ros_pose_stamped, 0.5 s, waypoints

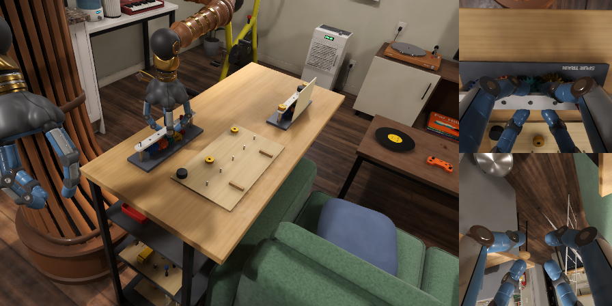R 612 -436 248, 54 -19 -82, 84 23 49, 49, tips 0 -35 179, 34 0 179, 0 34 179, -34 0 179. L 513 37 78, 1 1 -100, -66 75 1, 35, tips 0 26 179, 27 1 178, -2 -29 179, -30 -3 179. Camera 1039 -658 703, -30 71 -64, 88 47 11
right_pose: {position: {x: 0.6121, y: -0.4363, z: 0.2485}, orientation: {x: 0.610, y: 0.733, z: 0.102, w: 0.282}}
right_gripper: {position: 0.0492}
right_thumb: {thumb_x: 0.0000, thumb_y: -0.0346, thumb_z: 0.1792}
right_index: {index_x: 0.0338, index_y: -0.0001, index_z: 0.1790}
right_middle: {middle_x: 0.0000, middle_y: 0.0342, middle_z: 0.1790}
right_ring: {ring_x: -0.0342, ring_y: -0.0001, ring_z: 0.1790}
left_pose: {position: {x: 0.5127, y: 0.0370, z: 0.0775}, orientation: {x: -0.355, y: 0.935, z: 0.006, w: 0.006}}
left_gripper: {position: 0.0352}
left_thumb: {thumb_x: 0.0000, thumb_y: 0.0260, thumb_z: 0.1789}
left_index: {index_x: 0.0266, index_y: 0.0012, index_z: 0.1779}
left_middle: {middle_x: -0.0023, middle_y: -0.0288, middle_z: 0.1785}
left_ring: {ring_x: -0.0298, ring_y: -0.0025, ring_z: 0.1788}

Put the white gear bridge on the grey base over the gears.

right_pose: {position: {x: 0.6122, y: -0.4365, z: 0.2484}, orientation: {x: 0.610, y: 0.733, z: 0.102, w: 0.282}}
right_gripper: {position: 0.0489}
right_index: {index_x: 0.0343, index_y: -0.0001, index_z: 0.1794}
right_middle: {middle_x: 0.0000, middle_y: 0.0343, middle_z: 0.1794}
right_ring: {ring_x: -0.0343, ring_y: -0.0001, ring_z: 0.1794}
left_pose: {position: {x: 0.5158, y: 0.0370, z: 0.0980}, orientation: {x: -0.363, y: 0.932, z: 0.002, w: 0.008}}
left_gripper: {position: 0.0499}
left_thumb: {thumb_x: 0.0000, thumb_y: 0.0350, thumb_z: 0.1792}
left_index: {index_x: 0.0343, index_y: 0.0004, index_z: 0.1785}
left_middle: {middle_x: -0.0005, middle_y: -0.0356, middle_z: 0.1787}
left_ring: {ring_x: -0.0368, ring_y: -0.0012, ring_z: 0.1790}
